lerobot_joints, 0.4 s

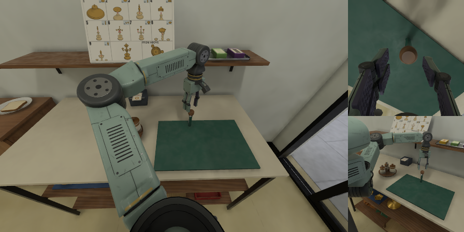R joints -43 111 85 92 69 95 89, 746 -56 164, -1 1 -100, 65 -76 -1, 52. Torso joints 618. Base. Camera 239 4 553, 73 4 -68, 6 -100 0
{"j1.pos": -42.5, "j2.pos": 111.3, "j3.pos": 84.6, "j4.pos": 91.6, "j5.pos": 68.5, "j6.pos": 94.9, "j7.pos": 88.8, "grip.pos": 43, "t1.pos": 617.6, "forward.pos": 0.0, "left.pos": 0.0, "turn_left.pos": 0.0}

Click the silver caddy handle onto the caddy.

{"j1.pos": -42.2, "j2.pos": 111.6, "j3.pos": 85.6, "j4.pos": 91.8, "j5.pos": 68.2, "j6.pos": 93.6, "j7.pos": 88.6, "grip.pos": 43, "t1.pos": 617.4, "forward.pos": 0.0, "left.pos": 0.0, "turn_left.pos": 0.0}
